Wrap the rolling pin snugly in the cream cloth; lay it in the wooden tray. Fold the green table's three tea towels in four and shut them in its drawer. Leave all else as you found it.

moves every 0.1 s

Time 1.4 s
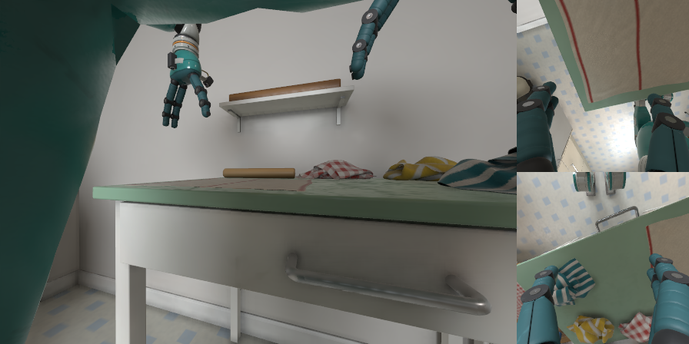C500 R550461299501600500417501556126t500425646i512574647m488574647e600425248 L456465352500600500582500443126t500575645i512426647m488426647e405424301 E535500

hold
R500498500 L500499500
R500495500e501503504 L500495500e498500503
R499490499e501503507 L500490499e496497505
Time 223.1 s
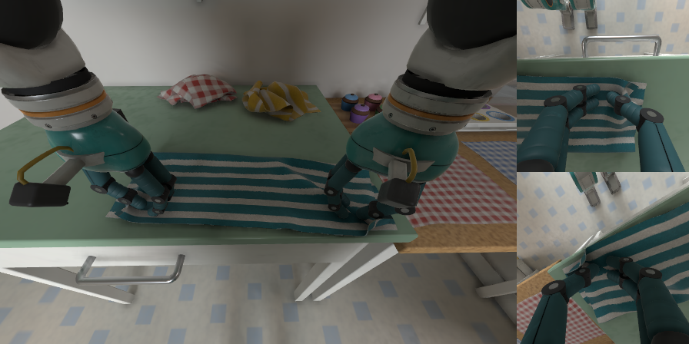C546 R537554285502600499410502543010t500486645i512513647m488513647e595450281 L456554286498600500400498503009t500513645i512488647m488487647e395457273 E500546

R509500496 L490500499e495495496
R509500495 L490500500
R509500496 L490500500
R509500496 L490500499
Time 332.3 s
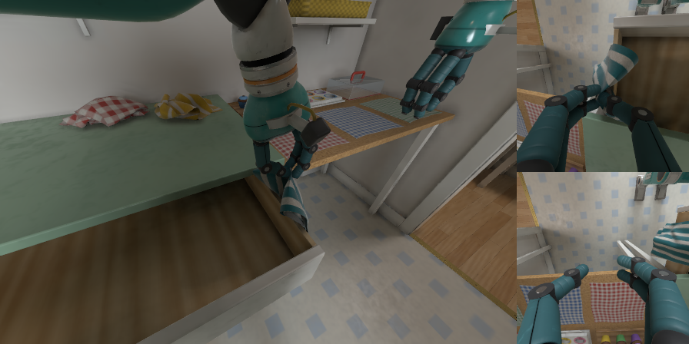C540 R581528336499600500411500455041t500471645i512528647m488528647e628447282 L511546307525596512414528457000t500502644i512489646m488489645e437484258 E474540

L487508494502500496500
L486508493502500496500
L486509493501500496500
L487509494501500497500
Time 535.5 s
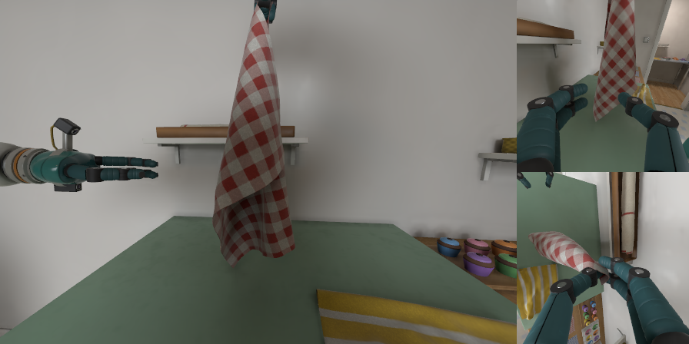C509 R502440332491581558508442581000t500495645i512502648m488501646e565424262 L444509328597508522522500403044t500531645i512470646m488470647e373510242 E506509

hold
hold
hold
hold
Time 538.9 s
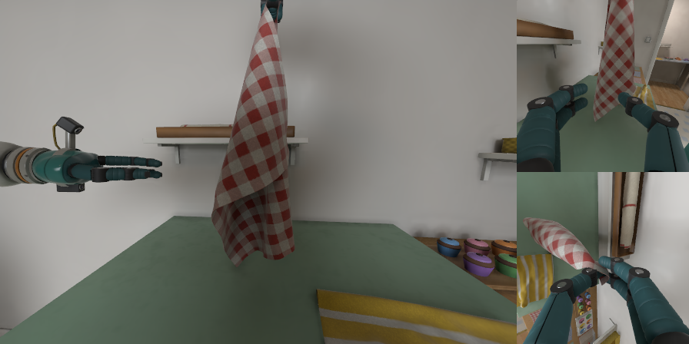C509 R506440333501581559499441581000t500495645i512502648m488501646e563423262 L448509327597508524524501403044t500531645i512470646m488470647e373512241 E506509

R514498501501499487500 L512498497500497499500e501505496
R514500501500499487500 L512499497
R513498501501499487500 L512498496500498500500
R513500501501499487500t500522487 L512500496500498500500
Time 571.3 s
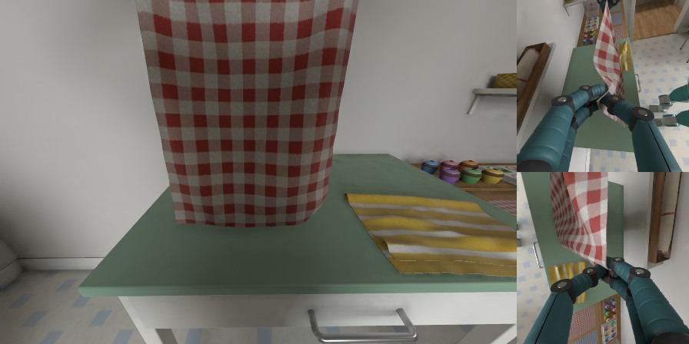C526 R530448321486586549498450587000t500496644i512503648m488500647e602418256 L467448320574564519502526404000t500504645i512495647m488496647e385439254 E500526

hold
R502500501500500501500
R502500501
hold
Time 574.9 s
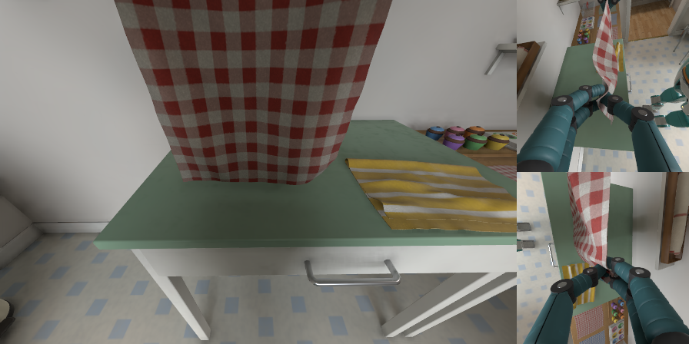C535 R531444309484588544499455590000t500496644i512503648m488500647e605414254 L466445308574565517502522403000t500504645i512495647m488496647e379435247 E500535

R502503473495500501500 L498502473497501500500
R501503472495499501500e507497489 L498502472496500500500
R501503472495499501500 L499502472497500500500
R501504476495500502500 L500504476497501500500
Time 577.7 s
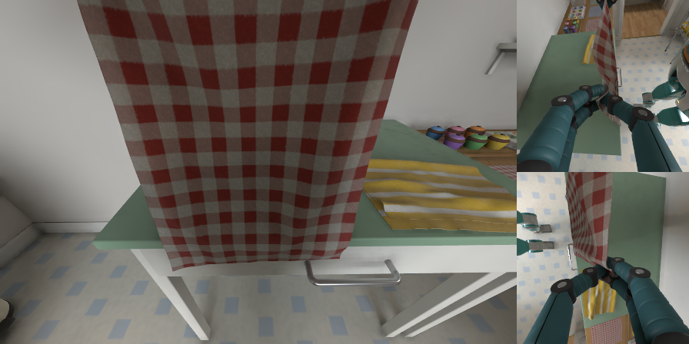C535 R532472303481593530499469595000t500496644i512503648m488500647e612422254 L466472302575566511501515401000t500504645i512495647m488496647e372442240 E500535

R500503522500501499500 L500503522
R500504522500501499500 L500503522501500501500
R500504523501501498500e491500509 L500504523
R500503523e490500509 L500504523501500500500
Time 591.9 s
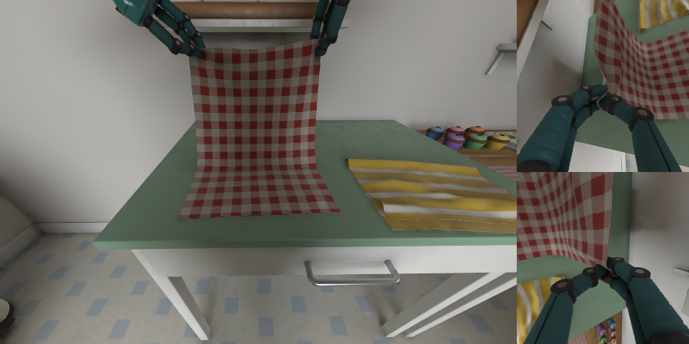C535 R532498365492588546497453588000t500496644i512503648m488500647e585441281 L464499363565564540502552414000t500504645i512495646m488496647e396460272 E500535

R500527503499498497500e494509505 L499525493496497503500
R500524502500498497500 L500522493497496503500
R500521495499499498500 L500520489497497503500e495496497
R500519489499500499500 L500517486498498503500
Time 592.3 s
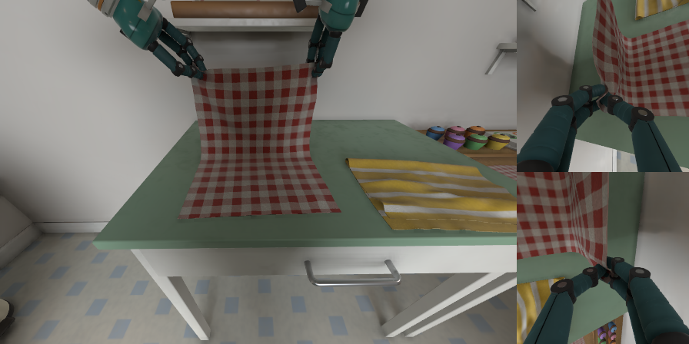C535 R532509364494589545494455589000t500496644i512503648m488500647e584445282 L464508359560569540504548412000t500504645i512495646m488496647e395460271 E500535

R501517487 L500517484498498503500
R501516486499500500500 L500516484498498503500
R501516485 L501516483498499502500
R501516484499500500500 L501515483498500502500
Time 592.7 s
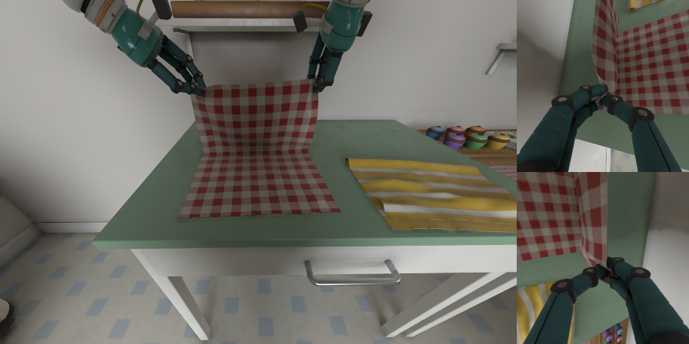C535 R532516358494589544494455589000t500496644i512503648m488500647e587446281 L464515352557572540504545411000t500504645i512495646m488496647e392459268 E500535

R501515483499500500500 L500515483498500502500
R501515483 L500515482499499502500
R501515483499500500500 L501515482499499501500
R501515483e505500497 L501514483499499501500
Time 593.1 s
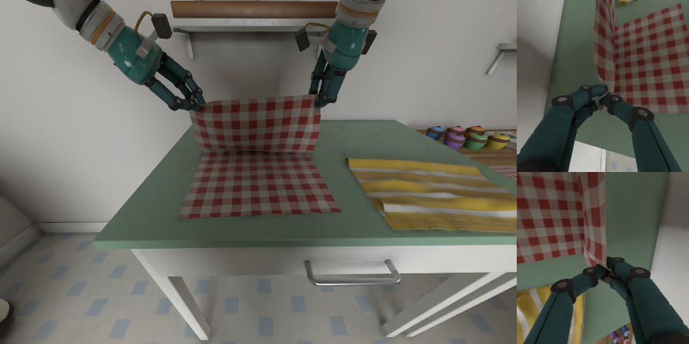C535 R533522350494590543494457590000t500496644i512503648m488500647e591448280 L465522344554574539504544410000t500504645i512495646m488496647e389458266 E500535

R500515483499500500500 L500515483498499502500
R500515483 L501514483e497495497
R501517482499500500500 L501517481499500501500
R502517483499500500500 L501517482499500501500
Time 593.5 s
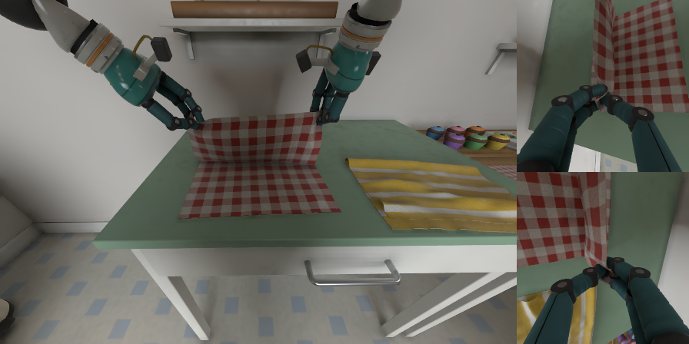C535 R533529344494590542494457590000t500496644i512503648m488500647e594449279 L465528337553576538504542409000t500504645i512495646m488496647e387457264 E500535

R501516483 L501515482499500501500
R501517482499500500500 L500517481498499502500
R501517482 L501517482
R501517482 L501517482499500501500
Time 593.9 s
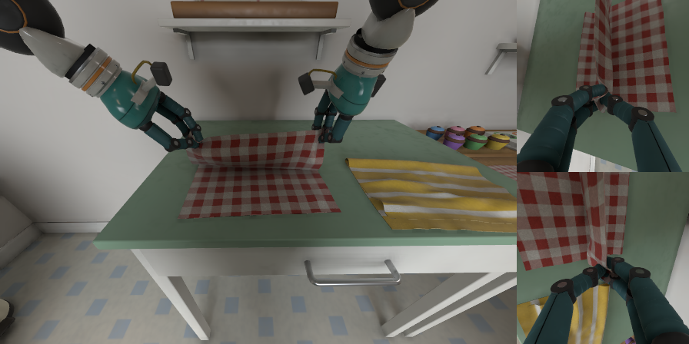C535 R534536336494591542494458591000t500496644i512503648m488500647e596452278 L466536329551578537505541409000t500504645i512495646m488496647e386458263 E500535

R501517482499500500500e503504499 L501517481499500501500e499502499
R502516482 L501516482
R501513485 L501513485499500501500
R501512487499500500500 L500512486498499501500
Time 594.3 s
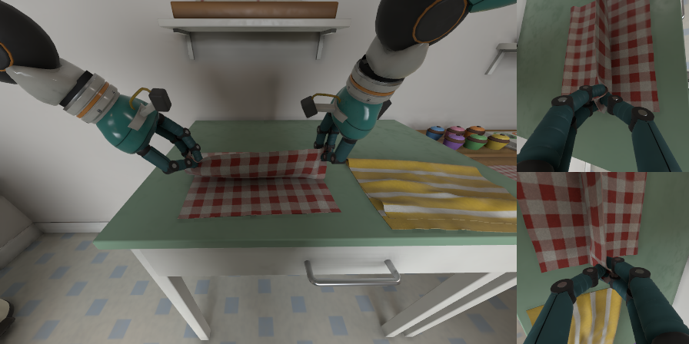C535 R534543328494591541494459591000t500496644i512503648m488500647e598454278 L466543321549579536504539408000t500503645i512495646m488496647e385460263 E500535

R501510488 L501509488
R501510488 L501509488499500501500
R501510488499500500500 L500509488498500502500
R501510488 L501510488
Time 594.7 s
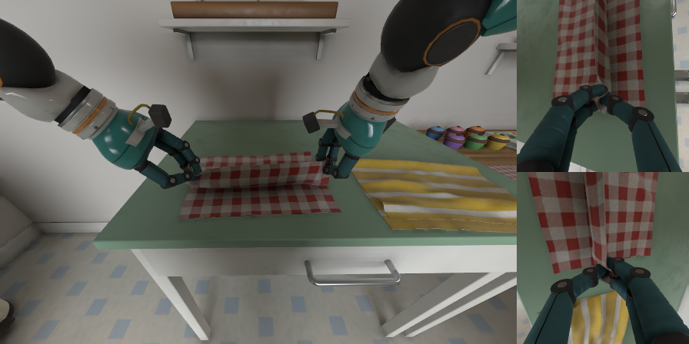C535 R535548322494592540494460591000t500496644i512503648m488500647e599457277 L466547316548581534504537407000t500503645i512495646m488496647e384462262 E500535

R501510488 L501510488499499501500
R501509489 L501509488499499501500
R501508490499500500500 L500508490
R501507491 L500507491
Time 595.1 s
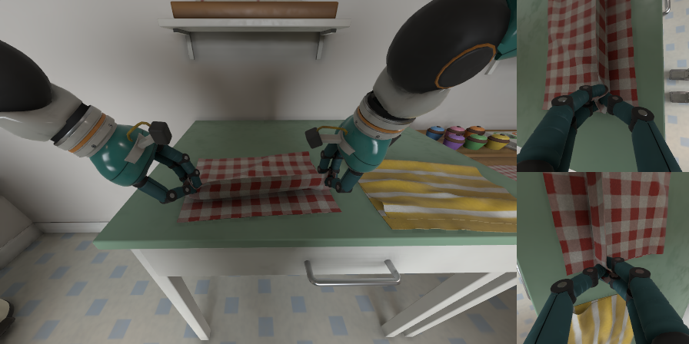C535 R535552318494592539494461592000t500496644i512503648m488500647e600459277 L467551311547582534505536407000t500503645i512495646m488496647e383466261 E500535

R501506492 L500506491
R501505492499500500500 L500505492
R500506492e499500501 L500506492
R500506492 L501506492
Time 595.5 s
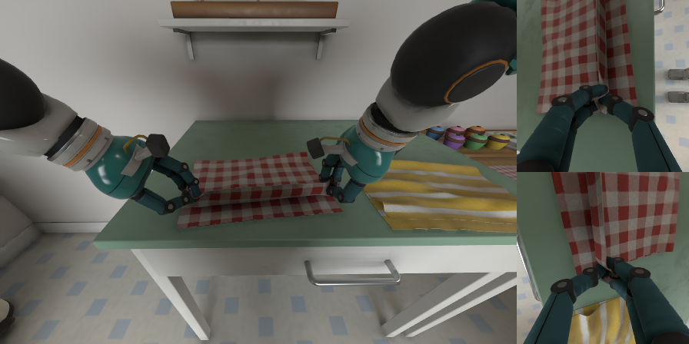C535 R535554314494592538494462592000t500496644i512503648m488500647e601461277 L467554307547582534505536407000t500503645i512495646m488496647e382469259 E500535

R500503495 L500504495e500501500
hold
L500500500
hold
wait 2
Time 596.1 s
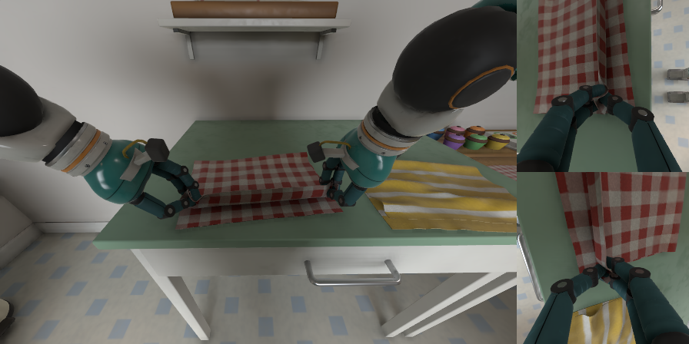C535 R535555313494592538494462592000t500496644i512503648m488500647e601461277 L467554306547582534505536407000t500503645i512495646m488496647e382469259 E500535

hold
R500500499
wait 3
Rm500484491 Lt500479487
Rt500514492i500486492m500491494 Lt500485491i500511494m500513493
Rt500501498i500498496m500502498 Lt500499497i500501498m500501497
Rt500492501i500507499m500510500 Lt500508500i500494500m500494499
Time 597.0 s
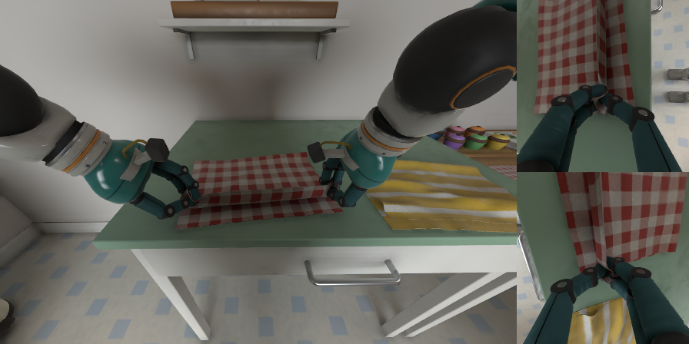C535 R535555313494592538494462592000t500497644i512505648m488501646e601461277 L467554306547582534504536407000t500504645i512495646m488496646e382469259 E500535

Rt500490502i500507499m500511501 Lt500510501i500493500m500492500
Rt500489502i500506499m500512501 Lt500509502i500494501m500492501
Rt500494501m500506500 Lt500504501i500497501m500496501
Rt500499500i500501500m500502500 Lm500499500
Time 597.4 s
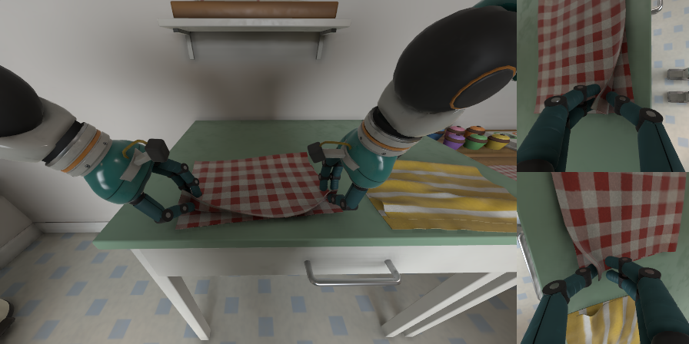C535 R535555313494592538494462592009t500486645i512512646m488513646e601461277 L467554306547582534505536407009t500514646i512488647m488488647e382469259 E500535

Rt500498500i500503500m500503500 Lt500503500i500497500m500497500
Rm500502500
Lt500502500
hold
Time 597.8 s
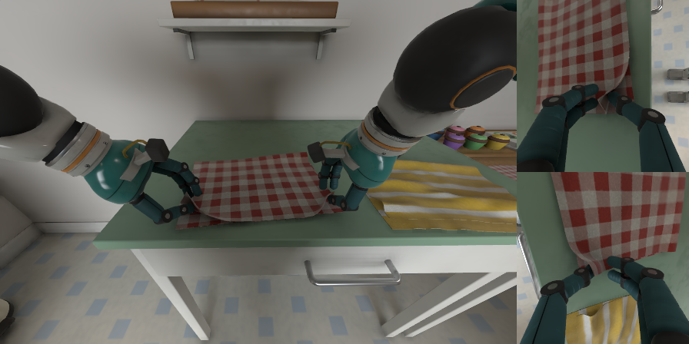C535 R535555313494592538494462592013t500484645i512514646m488515646e601461277 L467554306547582534504536407014t500516646i512485647m488485647e382469259 E500535

Rt500497500i500503500m500503500 Lt500503500i500497500m500497500
hold
L500500499t500502500
hold
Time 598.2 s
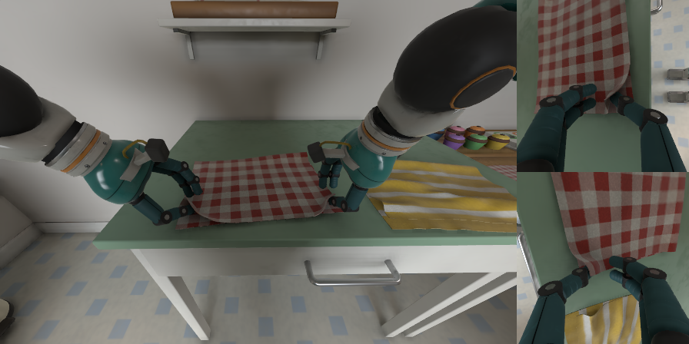C535 R535555313494592538494462592019t500482645i512517646m488517646e601461277 L467554306547582534504536407019t500519646i512483647m488483647e382469259 E500535

Rt500497500i500503500m500503500 Lt500503500i500497500m500497500
hold
hold
hold
Rt500497500i500503500m500503500 Lt500502500i500497500m500497500
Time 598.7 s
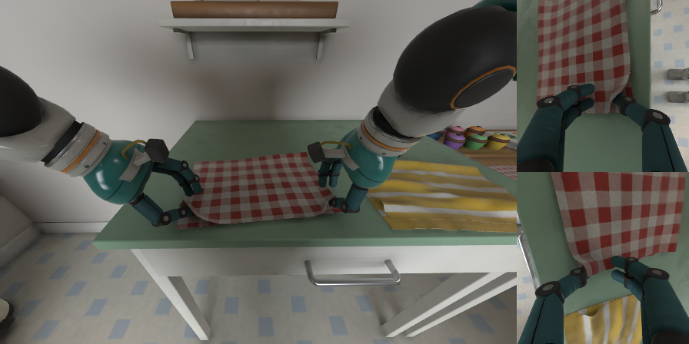C535 R535555313494592538494462592024t500479646i512520646m488520646e601461277 L467554306547582534504536407025t500521646i512480647m488480647e382469259 E500535

L499500499
Lm500498500
hold
Rt500497500i500503500m500503500 Lt500503500i500497500m500497500
hold
Rt500498500 Lm500498500
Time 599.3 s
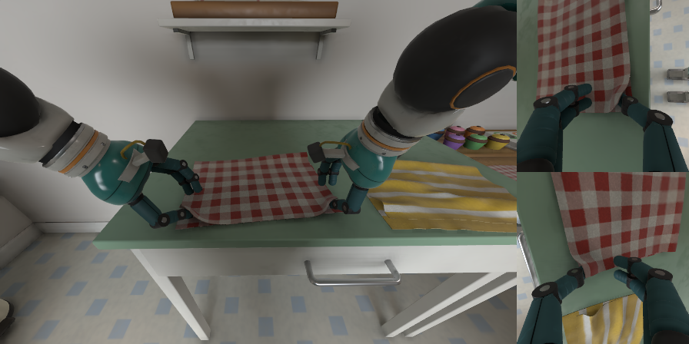C535 R535555313494592538494462592033t500474646i512524646m488525647e601461277 L467554306547582534504536407033t500525646i512476647m488475647e381469259 E500535

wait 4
L500500499
hold
L500500499
hold
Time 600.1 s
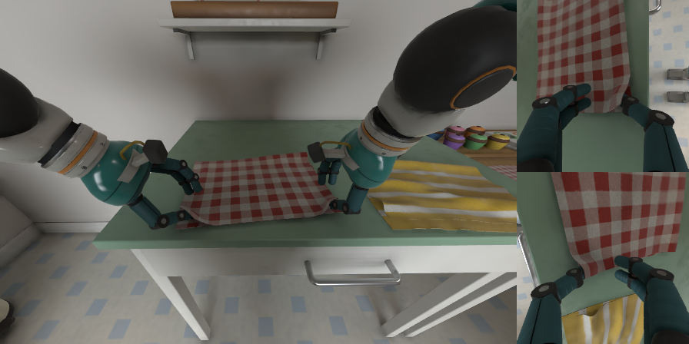C535 R535555313494592538494462592034t500474646i512525646m488525647e601461277 L467554305547582534504536407034t500526646i512475647m488475647e381469259 E500535

hold
hold
R505500496 L494500496
R510500492 L489500492
R512500490 L488500491
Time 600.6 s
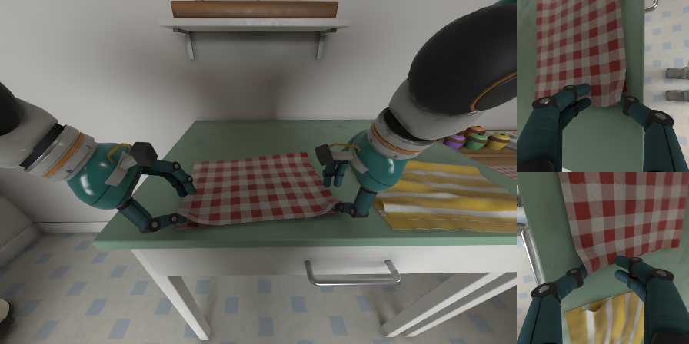C535 R538555311494592538494462592034t500474646i512525646m488525647e603461275 L464554303547582534505536407034t500526646i512475647m488475647e379469257 E500535

R511500490 L489500491
R511500490 L489500491
R511499490 L488499492
R511496487 L486496489
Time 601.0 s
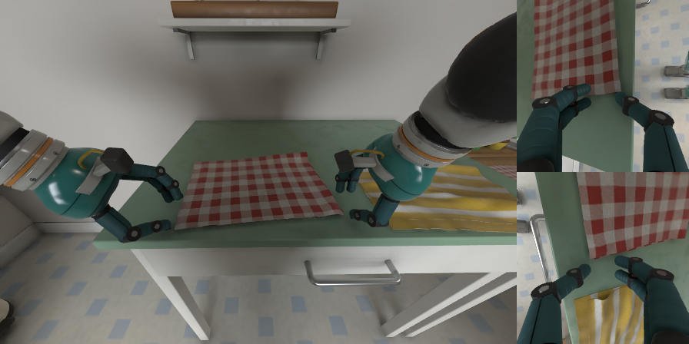C535 R543554306494592538494461592034t500474646i512525646m488525647e608460272 L459554299547582534504536407034t500526646i512475647m488475647e376467252 E500535

R511492484 L484492487
R511490483 L483490486
R511490484t500501500m500499500 L484490487500501501500
R509492490499500501500 L489489495500505504500
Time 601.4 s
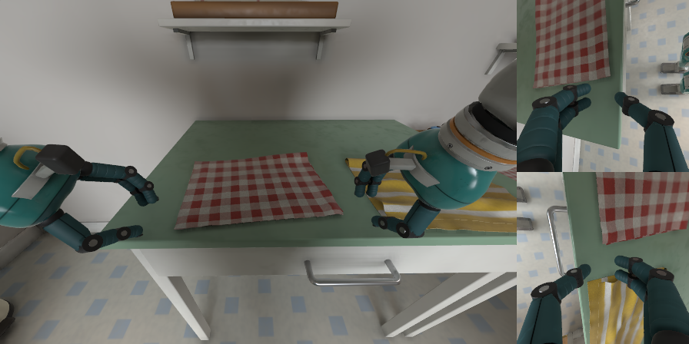C535 R548550299494592538494461592034t500474646i512525646m488525647e614458267 L452550293546582534503537407034t500526646i512475647m488475647e371462244 E500535

R506493496499500503500 L495488505501509508500
R506494499500499504500i500499500 L497488510502511510500
R505494498500499505500i500501500 L497487509502511510500
R505494498500500505500t500504499i500498500m500497500e509492488 L497487508502511510500
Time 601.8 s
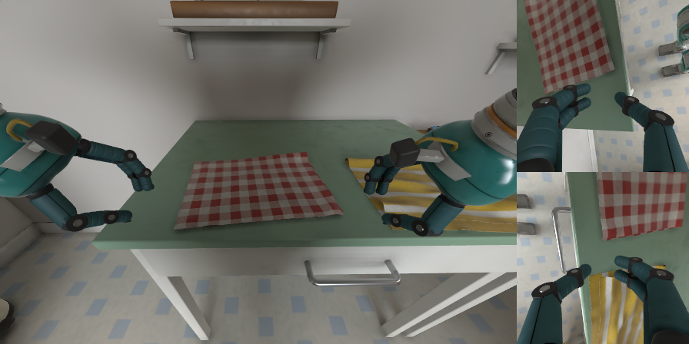C535 R550548298488592538495462592033t500475646i512525646m488524647e619455262 L450545296540587530485538409034t500526646i512475647m488475647e373454247 E500535

R506494498500500504500t500502500m500498500 L498487508502511510500
R506494499500500504500t500504499i500497499m500497499 L498487508502511510500
R506495498499500504500t500500501i500498500m500499500 L498488509502511510500e509486509
R506494498499499504500 L498487509503511510500
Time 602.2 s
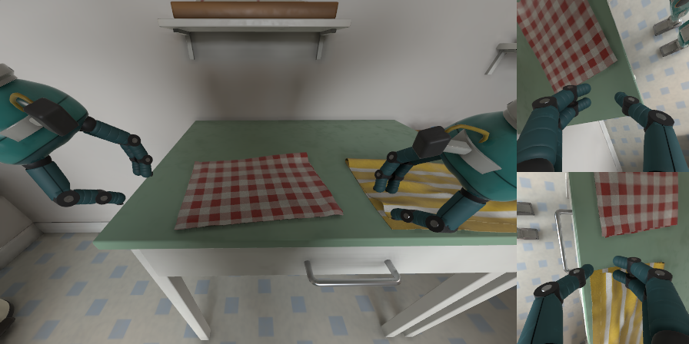C535 R553545298482591537498462593027t500478645i512522646m488522646e623452256 L449539300530592526461537415034t500526646i512475647m488475647e377448250 E500535

R505494498500499504500 L498488508502510510500
R503496499500500503500 L498492505501506506500
hold
Rt500500499
hold
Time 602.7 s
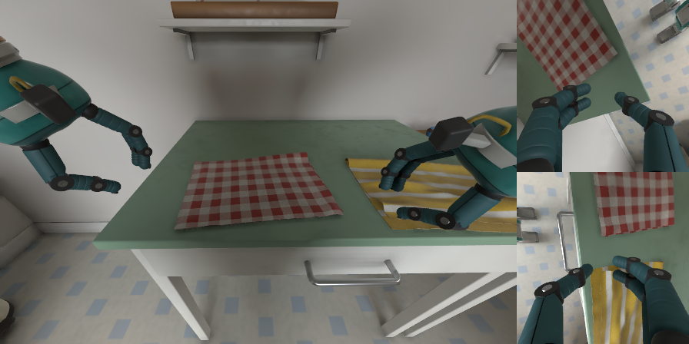C535 R554544297479591537499462593028t500477646i512522646m488522646e626451253 L448536302526593525453535419034t500526646i512475647m488475647e379445252 E500535

B499500500
B491499500
B477499499
B462499499
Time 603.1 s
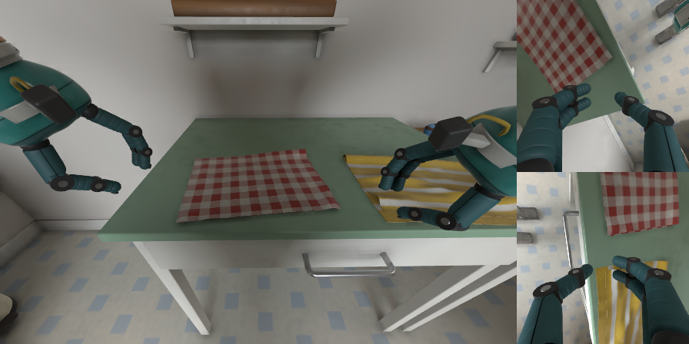C536 R554544297479591536499463593028t500477645i512522646m488522646e625451254 L448536302526593525453534419034t500526646i512475647m488475647e379445253 E500535

B451499499
R499498496501500500500 B446499499
R500500499 B449499499
B457499499
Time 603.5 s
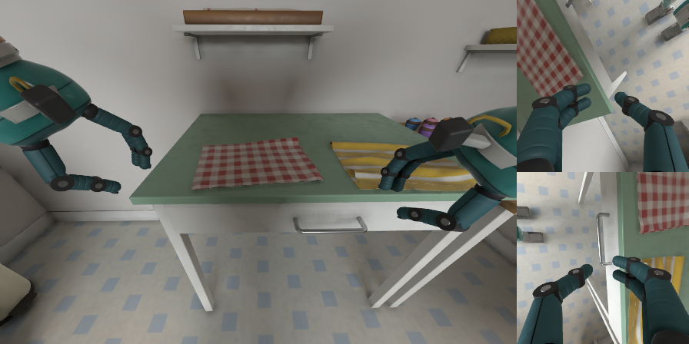C535 R554543297479590537499462592028t500477645i512522646m488522646e625451256 L448536302526593526453535419034t500526646i512475647m488475647e379445255 E500535

B469499499
B485500499
hold
hold
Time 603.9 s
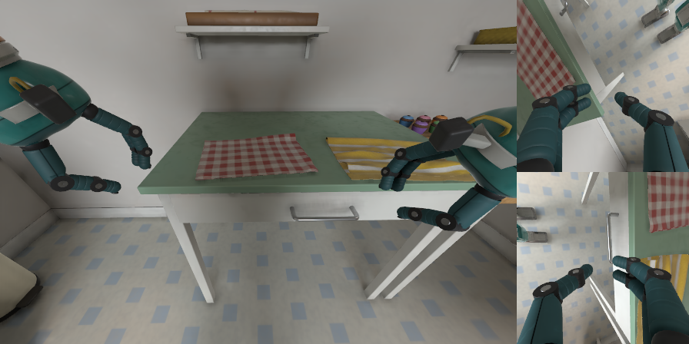C535 R554544297479590537499462592028t500477645i512522646m488522646e626451253 L448536302526593525453535419034t500526646i512475647m488475647e379445252 E500535

hold
R500499499
hold
hold
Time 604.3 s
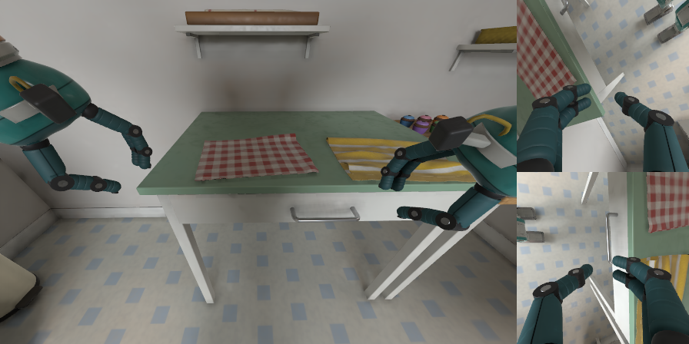C535 R554543297479590537499462592028t500477645i512522646m488522646e626451253 L448536302526593525453535419034t500526646i512475647m488475647e379445252 E500535

hold
hold
hold
R501509504503499501500 L504499503501507502500
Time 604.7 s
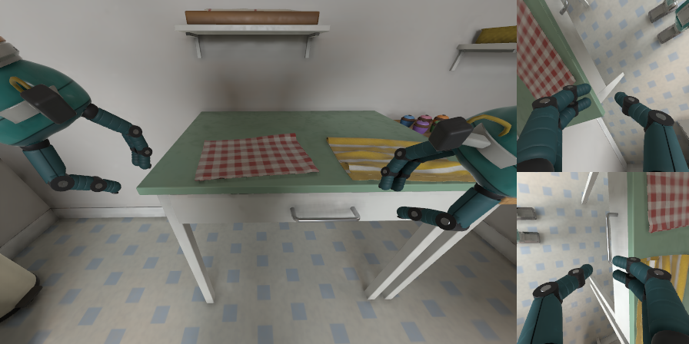C535 R554544298478590538499461592028t500477645i512522646m488522646e626451253 L448536302526593525451535420034t500526646i512475647m488475647e379445252 E500535

R502520509507499502500 L508500506502513505500t500501500
R502525511508498503500 L511501508502515506500
R502524511508498503500 L510501508502516506500
R502524510508498502500 L509501507502516505500
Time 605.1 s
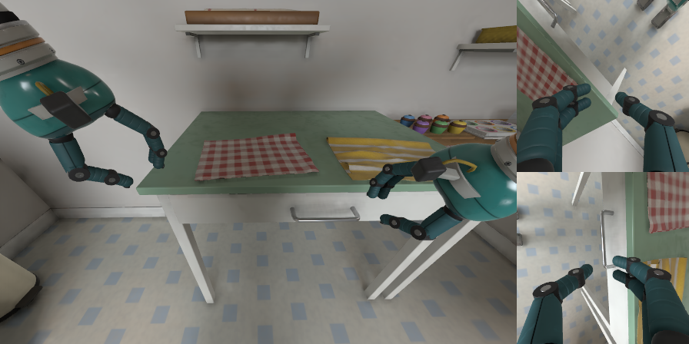C535 R554554303474584547498451587028t500477645i512522646m488522646e627460253 L453536305523595522431532435035t500527646i512475647m488475647e383445257 E500535

R501524509507498502500 L510501506502516505500
R502524510507499503500 L510501507502516506500
R503524511508499503500 L510501507502515506500i500499500m500499500
R502524510508498503500e500527496 L510501507502515505500
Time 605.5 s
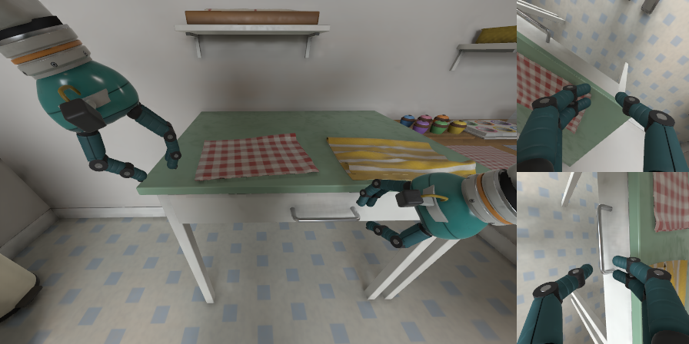C535 R555565308469577555498442581028t500477645i512522646m488522646e627472252 L457537308521596520415527454035t500527646i512475647m488475647e388445263 E500535

R502524510508498503500 L510501507502516505500
R501524510508498503500 L509501507502516506500e515497512
R502523509507498502500 L509501506502514505500e515497510
R502514505504499501500 L506501504501508503500
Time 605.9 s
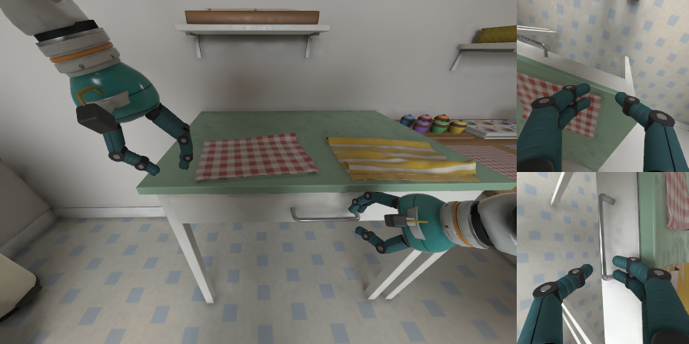C535 R555575312465570562498434575028t500477645i512522646m488522646e627485249 L461537311517597518406522475036t500527646i512474647m488474647e394445268 E500535

R500504502 L502499501500503501500
L499501500
hold
hold
hold
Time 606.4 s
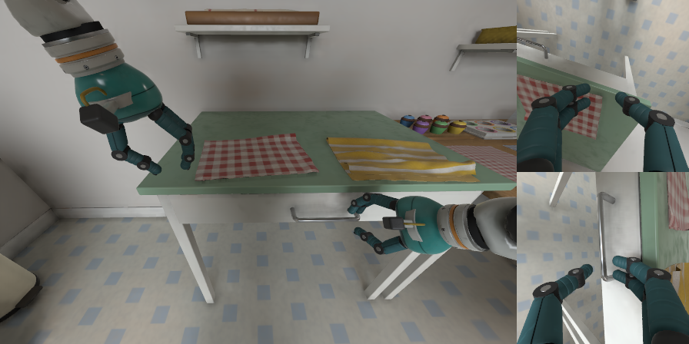C535 R555575312465570562499433574028t500477645i512522646m488522646e627486249 L461538311517597518405521476036t500527646i512474647m488474647e395445268 E500535

R500499500
hold
R500499500
hold
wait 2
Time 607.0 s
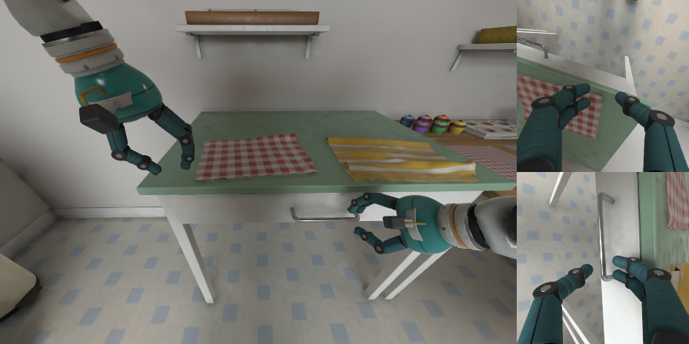C535 R555575312465570562499433574028t500477645i512522646m488522646e627486249 L461537311517597518405521476036t500527646i512474647m488474647e395445268 E500535

E495508
E483528
E469548
E465554
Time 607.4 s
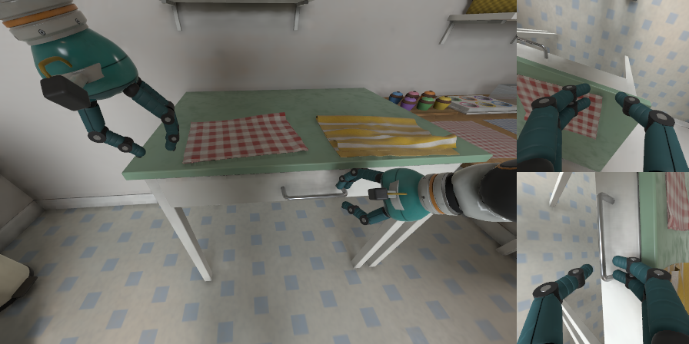C543 R548572318460570559493433574028t500477645i512522646m488522646e625483260 L454535309516597519408521468036t500527646i512474647m488474647e392442261 E495543

E474539
hold
hold
hold
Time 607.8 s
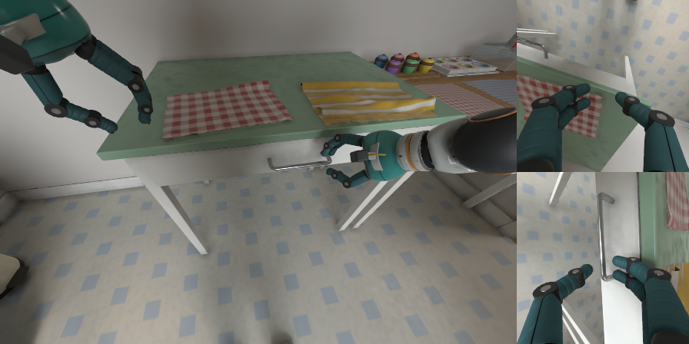C549 R542570322456570556487433573028t500477645i512522646m488522646e622481270 L449532307514597520410521462036t500527646i512474647m488474647e390440255 E491549

hold
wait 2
R498504503
R495508507
R493510508
